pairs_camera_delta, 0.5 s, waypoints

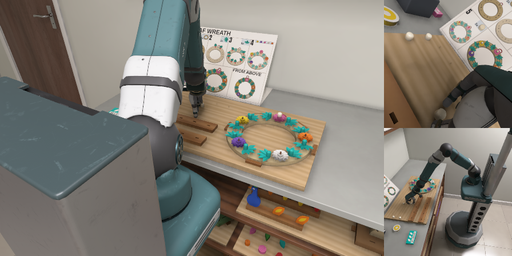R 18 -67 1097, 3 83 56, 16 -55 82, 15, tips 15 26 125, 15 68 126, 7 44 74. Base. Camera 595, -3 -83 -56

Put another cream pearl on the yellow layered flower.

position x=+0 y=+3 z=+2 rotation rx=+0.0 ry=+0.1 rz=+0.0 grip=-10 thumb thumb_x=+0 thumb_y=+7 thumb_z=+0 index index_x=+0 index_y=-7 index_z=+0 middle middle_x=+0 middle_y=+0 middle_z=+0 | base forward=+0 left=+0 turn_left=+0.0
